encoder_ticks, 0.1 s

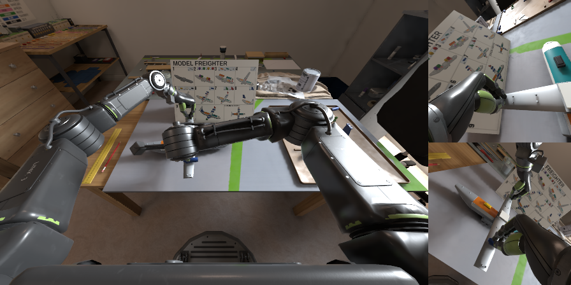R joints 86 3 -90 110 50 -97 98, 394 95 112, -1 -1 -100, 99 11 -1, 0, tips 15 41 125, 24 51 126, 6 52 125, -10 40 66, -22 39 59. L joints 80 25 -77 54 98 -60 -37, 647 120 92, 1 -1 -100, -52 85 -1, 0, tips 15 -41 124, 23 -50 125, 6 -50 125, -10 -41 60, -22 -40 55. Torso joints 277. Base. Head 0 49. Camera 100 1 535, 65 0 -76, 0 -100 0
3027,2084,1021,3301,2615,941,3162,0,15,41,125,24,51,126,6,52,125,-10,40,66,-22,39,59,2962,2331,1174,2657,3169,1363,1633,0,15,-41,124,23,-50,125,6,-50,125,-10,-41,60,-22,-40,55,277,0,0,2048,2047,2608

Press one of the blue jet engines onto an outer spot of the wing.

3021,2084,1015,3300,2608,945,3163,0,17,56,119,22,43,123,6,46,122,-10,40,63,-21,39,56,2958,2328,1174,2652,3168,1365,1629,0,16,-53,120,22,-44,123,6,-44,122,-10,-41,60,-21,-40,55,277,0,0,2048,2047,2608
